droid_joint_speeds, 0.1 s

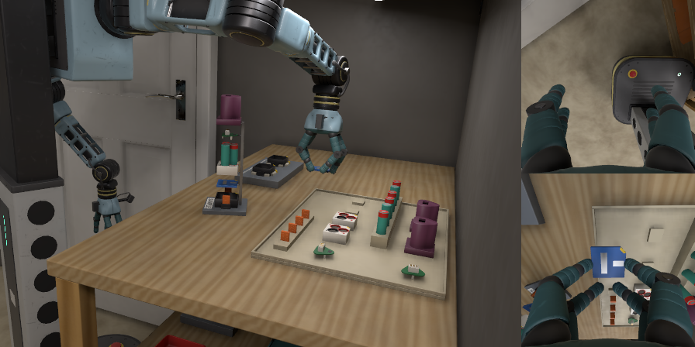R joints 90 78 -109 96 87 -78 81, 412 -447 952, -11 -6 -99, 47 -88 0, 40, tips 19 -27 131, 19 29 131, -19 14 128, -19 -14 128. L joints -9 38 -56 78 -161 43 -41, 182 248 588, 0 0 -100, 0 -100 0, 112, tips 19 66 131, 19 -66 131, -19 -66 131, -19 66 131. Torso joints 791. Base. Camera -373 -1151 1224, 63 73 -27, 77 -64 5

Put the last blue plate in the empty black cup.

[-0.09, -0.65, 0.06, 0.19, 0.07, -0.25, 0.82, 0.78, 0.000, 0.000, 0.000, 0.000, 0.000, 0.000, 0.000, 0.000, 0.000, 0.000, 0.000, 0.000, 0.00, 0.00, 0.00, 0.00, 0.00, 0.00, 0.00, 0.00, 0.000, 0.000, 0.000, 0.000, 0.000, 0.000, 0.000, 0.000, 0.000, 0.000, 0.000, 0.000, 0.000, 0.000, 0.000, 0.00]
